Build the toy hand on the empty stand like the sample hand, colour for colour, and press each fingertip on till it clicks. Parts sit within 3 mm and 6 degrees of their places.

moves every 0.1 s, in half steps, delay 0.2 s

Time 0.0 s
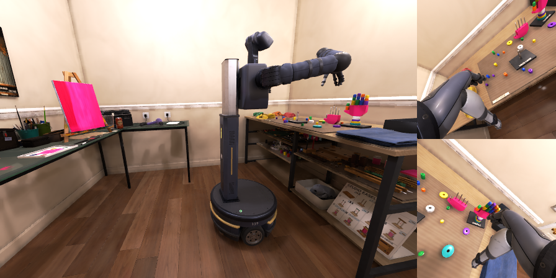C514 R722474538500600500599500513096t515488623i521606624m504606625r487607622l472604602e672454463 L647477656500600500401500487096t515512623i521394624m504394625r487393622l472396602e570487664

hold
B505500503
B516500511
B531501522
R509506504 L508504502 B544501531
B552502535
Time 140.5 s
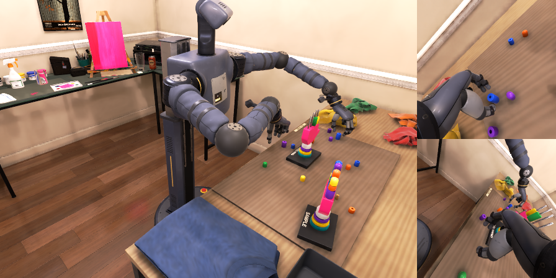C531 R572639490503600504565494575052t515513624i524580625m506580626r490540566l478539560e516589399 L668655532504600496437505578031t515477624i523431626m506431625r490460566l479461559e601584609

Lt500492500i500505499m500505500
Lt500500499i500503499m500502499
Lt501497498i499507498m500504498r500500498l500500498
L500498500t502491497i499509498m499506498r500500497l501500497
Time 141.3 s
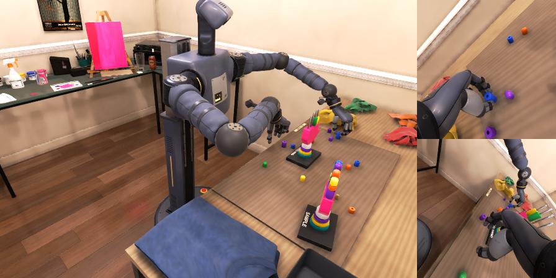C531 R572639490503600504565494575052t515513624i524580625m506580626r490540566l478539560e516589399 L668654532503600496438505578015t515470623i524440625m506440624r490460562l479461556e601584609

L470416476500508500500t501491498i499507498m500503499r500500497l500500498
L461412471500510500500l500500498
L455416467502510500500r500499497l500499498
L452418463502512500500t502491498l500499498e498474502
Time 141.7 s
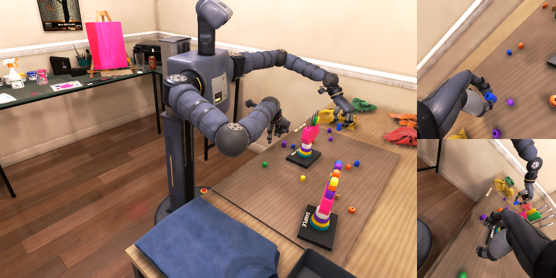C531 R572638490503600504565494575052t515513624i524580625m506580626r490540566l478539560e516589399 L662637527503600496442505581015t514470624i524440626m506440625r491460559l479460553e599580612

L448420462500512500500t502489497i498507498m500505498e500474498
L446422460500512502500t502491497i498506498m500504498r499499499l500499499e503480494
L444424459500512502500r499499499l500499499e506480489
L445426457500512500500t502491498e506478489
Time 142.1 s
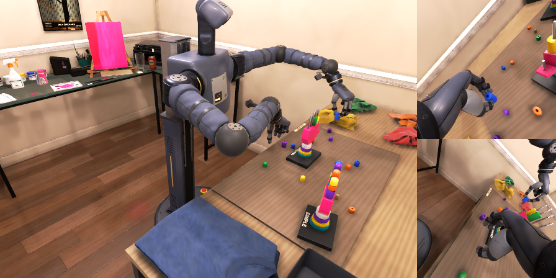C531 R572639490503600504565494575052t515513624i524580625m506580626r490540566l478539560e516589399 L651619519503600496449505586015t515470624i524440626m507440625r490459557l479459552e599575611

L443428457500512500500r500499499e509476481
L441428457500512502500t502490498e510472479
L441430455500512502500m499503499
L438434452500512500500
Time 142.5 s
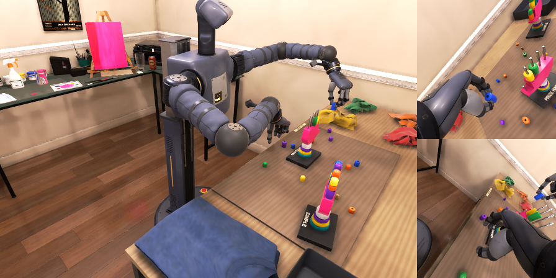C531 R572639490503600504565495575052t515513624i524580625m506580626r490540566l478539560e516589399 L638603510502600496457505590015t515471624i524440626m507441624r490457556l478458551e601569608

L434440451500512500500
L430448449500512500500
L428462446500512500500
L426490446500510502500e511474461
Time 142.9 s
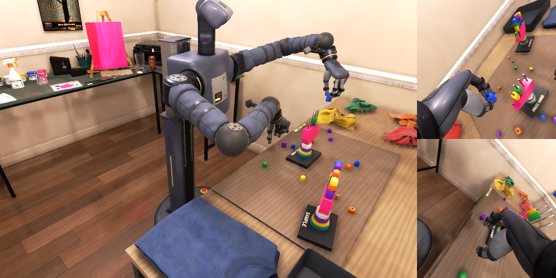C531 R572639490503600504565495575052t515513624i524580625m506580626r490540566l478539560e516589399 L624590499502600496466505594015t515470624i524440626m506441624r490457556l478458551e604563600

L432514451500508502500
L453532467500506500500
L477538484
L492530497
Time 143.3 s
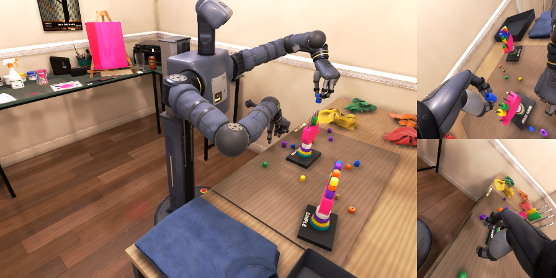C531 R572638490503600504565494575052t515513624i524580625m506580626r490540566l478539560e516589399 L610591488502600496472505596015t515470624i524440626m506441624r490457556l478458551e606560593

L500518502
L502510502
L500506500
hold
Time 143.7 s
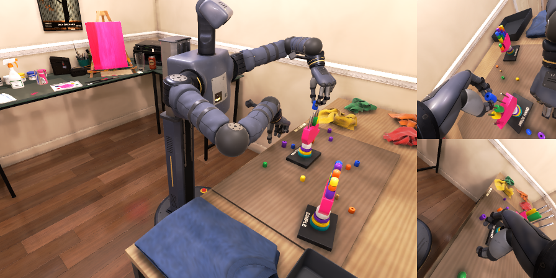C531 R572638490503600504565494575052t515513624i524580625m506580626r490540566l478539560e516589399 L609596488501600495472505596015t515470624i524440626m506441624r490457556l478458551e607562593

L500502498
hold
Lt500491498
hold
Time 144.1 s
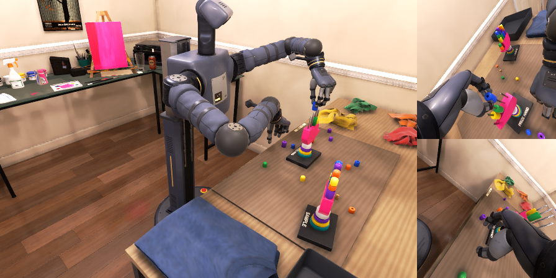C531 R572638490503600504565494575052t515513624i524580625m506580626r490540566l478539560e516589399 L609597488501600496472505596015t515470624i524440626m506441624r490457556l478458551e607562592

hold
L502502500497500506500
L506508501496500511500
L506510501496500509500
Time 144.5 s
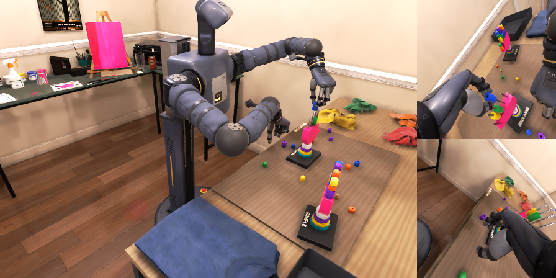C531 R572638490503600504565494575052t515513624i524580625m506580626r490540566l478539560e516589399 L609597487500600495472505596015t514471624i524440626m506441624r490457556l478458551e607563593

L502510500
L498510500
L498514500
L498520500t502490497m501503499
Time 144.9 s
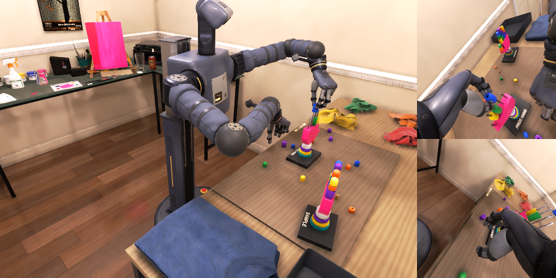C531 R572639490503600504565494575052t515513624i524580625m506580626r490540566l478539560e516589399 L609599488496600493472506596015t514471624i524440626m506441624r490457556l478458551e607565594

L498526500
L498532500
L498538500
L498542500e501512504
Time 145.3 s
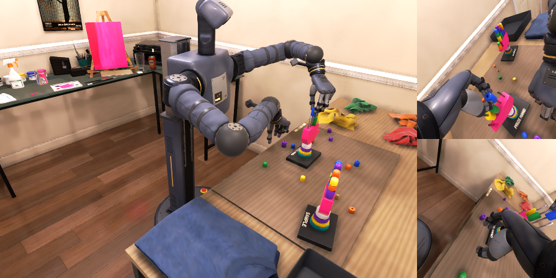C531 R572638490503600504565494575052t515513624i524580625m506580626r490540566l478539560e516589399 L609605487496600493472505596015t514470624i524440626m507440625r490457556l478458551e607567594

L500540500e500506500
L500536500
L498528500
L498514500
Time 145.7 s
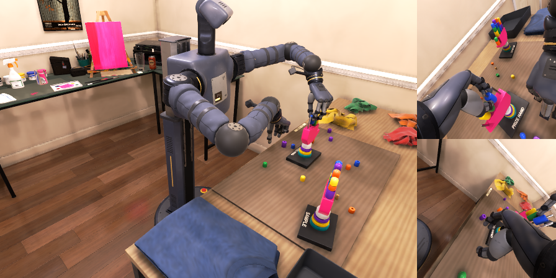C531 R572639490503600504565494575052t515513624i524580625m506580626r490540566l478539560e516589399 L609614487496600493472505596015t514470624i524440626m507440625r490457556l478458551e607569594

hold
hold
R503500505 Lt501495499i499503499m500502499
R510500510 L500498500t501500500i500501500m500501500
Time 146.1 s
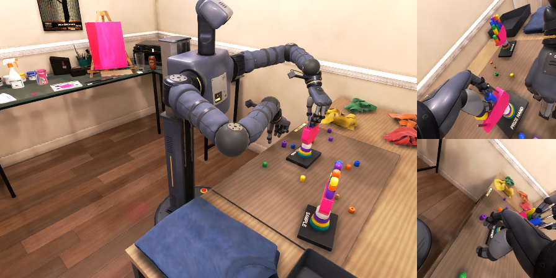C531 R572638490503600504565494575052t515513624i524580625m506580626r490540566l478539560e516589399 L609616487496600493472506596015t514470624i524440626m507440625r490457556l478458551e607570594

R515500517 Lt500502500i500498500m500498500
R520500522500502500500 L502494500t500503500i500497500m500497500
R527500529 L502474500t500503500i500496500m500495500
R536502537500502500500 L505454505500498500500t500507500i500490500m500490500r500501502l500501501
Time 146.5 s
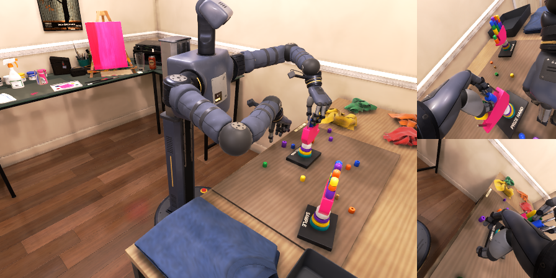C531 R575639493503600504566495575052t515513624i524580625m506580626r490540566l478539560e520589402 L609615487496600493472505596019t514473624i524438626m507439625r490457556l478458551e607570594

R544506549500504500500 L524450527502488498500t500515500i500483499m500483500r500503503l501503503
R551512556e555504553 L544462549502478498500t500512500m500485500r500502506l501502505
R553526556498504500500 L555494567500470498500r500501504
R550538552 L556526573500466498500t501502500i500497500r500500503l500500502
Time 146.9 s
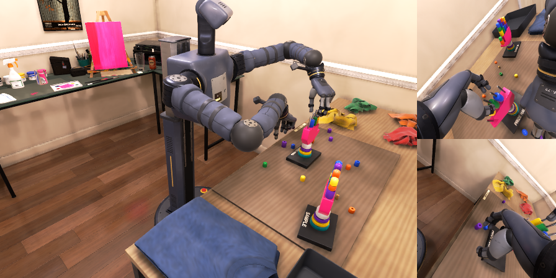C531 R585640503503600504567495574052t515513624i524580625m506580626r490540566l478539560e531590412 L614606493497600494463505593047t514485624i524423625m507423625r490460559l479461554e605567599

R534544537500502498500 L550552572502464498500r500500502l500500502
R515544517 L543566567505464497500r500500502
R504530503500502498500 L535572563505464497500r500500502
R500514498 L534574561503464496500r500500502l500500502
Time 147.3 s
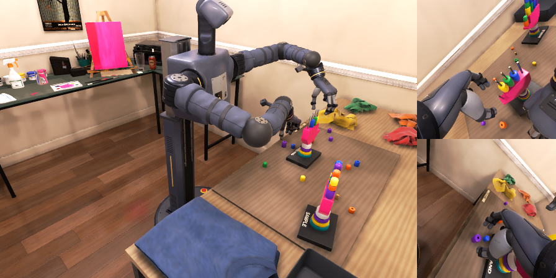C531 R593649512503600503568495573052t515513624i524580625m506580626r490540566l478539560e537596421 L626615509500600494440505580052t515487624i524420625m507420625r490460563l478461557e599573611

R500504500 L533576563503464496500r500500502
L532574561503466496500r500500502
L527560552500476498500l501500501
L520544536500488498500
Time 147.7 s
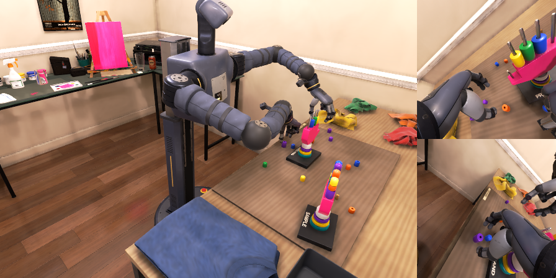C531 R593651512504600503569495572052t515513624i524580625m506580626r490540566l478539560e537597421 L633632523504600497420505560052t515487624i524420625m507420625r490460565l478461559e594578618

L509522520502494498500
L501506504
hold
hold
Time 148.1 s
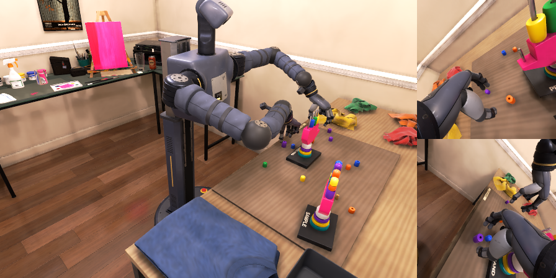C531 R593651512504600503569495572052t515513624i524580625m506580626r490540566l478539560e537597421 L636638528505600498417505555052t515487624i524420625m507420625r490460566l479461559e592580620

hold
hold
R500518498t500509500i500492500m500491499
R500534498t500512500i500488500m500488499
R500532498t500512500i500488500m500488500
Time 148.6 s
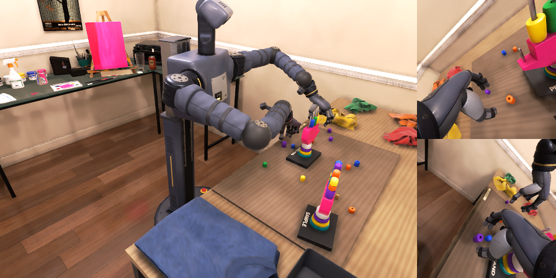C531 R593653512504600503569495572050t515515624i524579625m506579625r490540566l478539560e537598421 L636638528505600498417505555052t515487624i524420625m507420625r490460566l479461559e592580620

R500522500t500510500i500488500m500489500
R500512502502500500500t500509500i500491500m500491500
Rt500507500i500495500m500495500
Rt500503500i500497500m500497500
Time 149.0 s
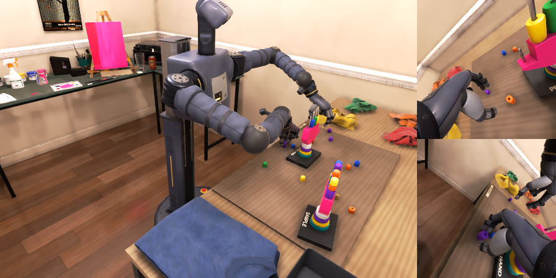C531 R593658512504600504569495572020t515528624i524563625m506564625r490540566l478539560e536602422 L636638528505600498417505555052t515487624i524420625m507420625r490460566l479461559e592580620

Ri499498499m500499499
Rt501507498i499495499m500496498r500500498l501500498
R500494500t502513496i498493498m500494497r500500497
R500472498500502500500t502514495m500494498l501500497
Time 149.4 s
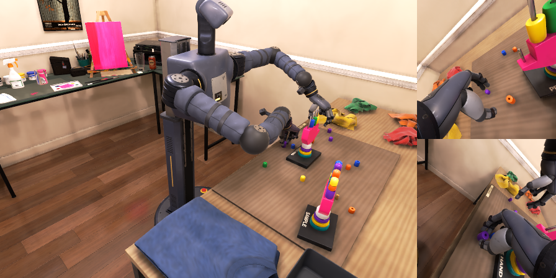C531 R593658512504600504569494572017t515530625i524562625m506562625r490540566l478539559e536602422 L636638528505600498417505555052t515487624i524420625m507420625r490460566l479461559e592580620

R501450496500508500500t501515495i499492497m499492497r500500497e505468493
R501438494500520500500m499492498r500500497l501500497 Le502494500
R499436492500530500500t501514496
R502438490500534500500r500500497l500501498
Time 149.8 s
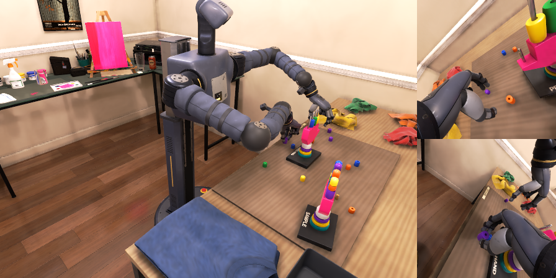C531 R593649511504600504574494567015t515531624i524561625m506561625r490540562l479539556e537596421 L636638528504600498417505555052t515487624i524420625m507420625r490460566l479461559e592579620

R502444488498536502500i498492498l500500498
R502444490498536502500
R504444491500536500500r500501498l500501498
R504446489500534500500
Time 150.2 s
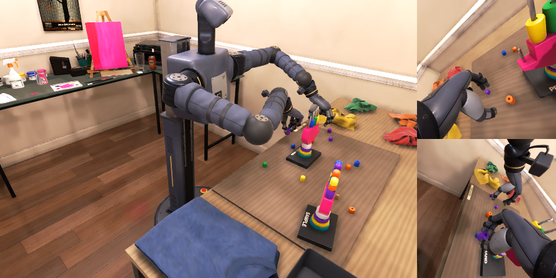C531 R594635508504600502590495544015t515531624i524561625m506560625r490540559l479540554e538591421 L636638528504600498417505555052t515487624i524420625m507420625r490460566l479461559e592579620

R502446486500534500500
R502444486500536500500r500501498l500501499
R502444486500536500500e515458519
R502446486498536500500 Le502500500
